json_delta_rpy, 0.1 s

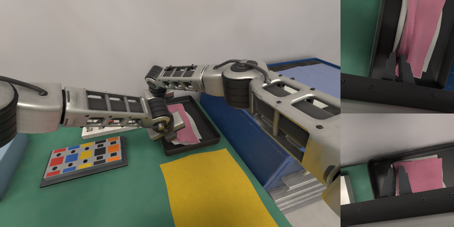R 676 -187 36, 43 -18 -89, -5 -98 17, 8. L 486 -168 35, 35 -33 -87, -5 -94 34, 8. Base. Head -20 40. Camera 120 -29 465, 72 -26 -64, -34 -94 0

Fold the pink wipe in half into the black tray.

{"right": {"position": {"x": 0.0, "y": 0.4, "z": -0.2}, "grip": 0.14}, "left": {"position": {"x": -0.2, "y": -0.3, "z": 0.3}, "grip": 0.15}}
